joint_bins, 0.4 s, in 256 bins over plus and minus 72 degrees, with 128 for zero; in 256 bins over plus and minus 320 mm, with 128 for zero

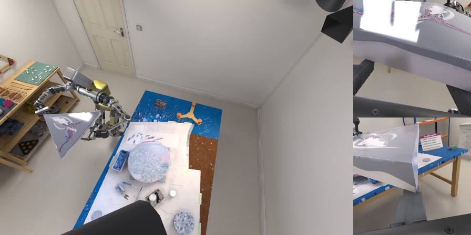R joints 60 60 -45 105 -53 41 -49, 503 -133 1119, 38 91 -15, 92 -37 8, 0. L joints 49 70 -28 90 -37 72 -65, 469 280 1118, 27 -93 -23, -96 -26 -7, 110. Torso joints 366. Base. Camera 786 1253 2489, -53 -17 -83, -41 91 7

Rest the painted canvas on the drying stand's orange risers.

128 128 128 128 128 128 128 1 128 128 128 128 128 128 128 255 128 77 128 128
